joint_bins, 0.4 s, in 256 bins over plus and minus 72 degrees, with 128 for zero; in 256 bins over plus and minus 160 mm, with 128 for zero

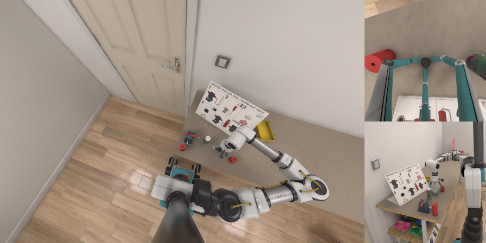R joints 95 70 -92 133 -94 88 -159, 352 -227 16, 0 0 -100, 75 66 0, 33, tips 0 -23 199, 20 12 199, -20 12 199. Torso joints 247. Base. Camera 148 6 945, 35 10 -93, 26 -97 -1

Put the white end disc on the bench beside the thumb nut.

139 120 139 126 145 140 128 67 128 127 128 128 128 128 127 128 128 128 128 128 128
